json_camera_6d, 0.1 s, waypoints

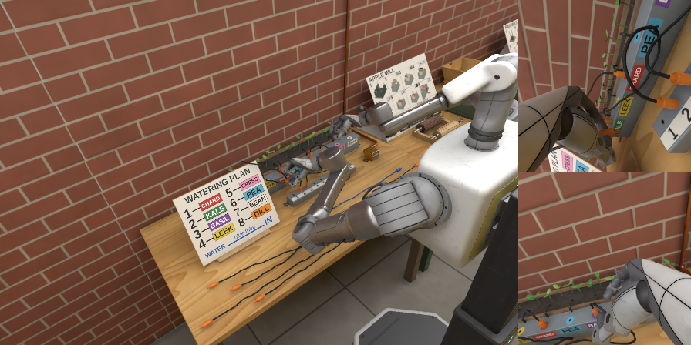R 326 -165 1471, -64 70 31, -22 -55 81, 12, tips 16 31 122, 18 71 123, 7 47 80, -11 44 72. L 116 42 1383, -59 77 23, 56 60 -57, 1, tips 18 -38 122, 19 -62 123, 7 -49 67, -11 -47 60. Base. Camera 1003, -12 -79 -60
{"right": {"position": [0.326, -0.165, 1.471], "rotation": [-0.735, -0.452, -0.505, -0.216, -0.550, 0.807], "gripper": 0.012, "thumb": [0.016, 0.031, 0.122], "index": [0.018, 0.071, 0.123], "middle": [0.007, 0.047, 0.080], "ring": [-0.011, 0.044, 0.072]}, "left": {"position": [0.116, 0.042, 1.383], "rotation": [0.581, 0.207, 0.788, 0.560, 0.601, -0.570], "gripper": 0.001, "thumb": [0.018, -0.038, 0.122], "index": [0.019, -0.062, 0.123], "middle": [0.007, -0.049, 0.067], "ring": [-0.011, -0.047, 0.060]}, "base": [0.000, 0.000, 0.000]}

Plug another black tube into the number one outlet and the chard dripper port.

{"right": {"position": [0.326, -0.166, 1.470], "rotation": [-0.736, -0.451, -0.505, -0.216, -0.550, 0.807], "gripper": 0.011, "thumb": [0.016, 0.030, 0.122], "index": [0.019, 0.071, 0.123], "middle": [0.007, 0.047, 0.078], "ring": [-0.011, 0.044, 0.072]}, "left": {"position": [0.128, 0.047, 1.394], "rotation": [0.627, 0.321, 0.710, 0.429, 0.619, -0.658], "gripper": 0.000, "thumb": [0.020, -0.060, 0.112], "index": [0.023, -0.041, 0.111], "middle": [0.007, -0.048, 0.068], "ring": [-0.011, -0.047, 0.060]}, "base": [0.001, 0.000, 0.000]}
